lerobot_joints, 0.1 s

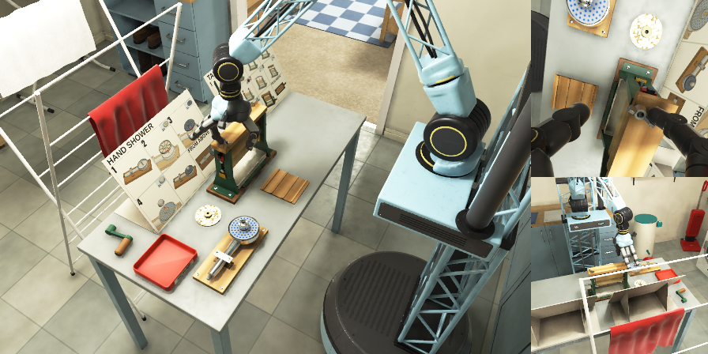R joints 6 31 29 109 -21 45 22, 650 176 255, -1 0 -100, 98 22 -1, 71, tips 0 -49 176, 30 125 156, 0 45 179, -30 125 157. Torso joints 583. Camera 64 1009 1160, 34 -60 -73, -87 -49 0
{"j1.pos": 6.4, "j2.pos": 31.2, "j3.pos": 29.4, "j4.pos": 109.4, "j5.pos": -21.0, "j6.pos": 45.2, "j7.pos": 21.9, "grip.pos": 46, "thumb_x.pos": 0.0, "thumb_y.pos": -48.6, "thumb_z.pos": 175.9, "index_x.pos": 30.3, "index_y.pos": 125.0, "index_z.pos": 156.4, "middle_x.pos": 0.0, "middle_y.pos": 45.3, "middle_z.pos": 178.6, "ring_x.pos": -30.3, "ring_y.pos": 124.5, "ring_z.pos": 157.2, "t1.pos": 583.1}

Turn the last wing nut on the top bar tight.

{"j1.pos": 8.3, "j2.pos": 29.9, "j3.pos": 29.3, "j4.pos": 111.3, "j5.pos": -20.7, "j6.pos": 44.1, "j7.pos": 20.3, "grip.pos": 49, "thumb_x.pos": 0.0, "thumb_y.pos": -48.3, "thumb_z.pos": 175.3, "index_x.pos": 30.3, "index_y.pos": 125.8, "index_z.pos": 155.9, "middle_x.pos": 0.0, "middle_y.pos": 48.0, "middle_z.pos": 178.5, "ring_x.pos": -30.3, "ring_y.pos": 124.5, "ring_z.pos": 157.3, "t1.pos": 583.1}
